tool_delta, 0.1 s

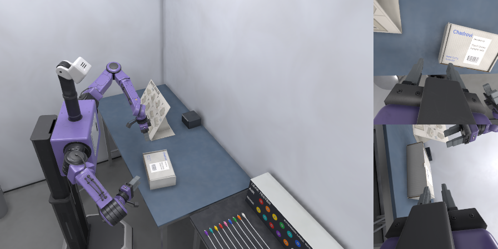R -228 1307 1144, 47 0 88, 0 -100 0, 30. L -206 1219 1444, 16 99 5, 29 0 -96, 60. Base. Camera 2222, 3 61 79, 100 -4 0

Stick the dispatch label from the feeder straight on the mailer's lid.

done
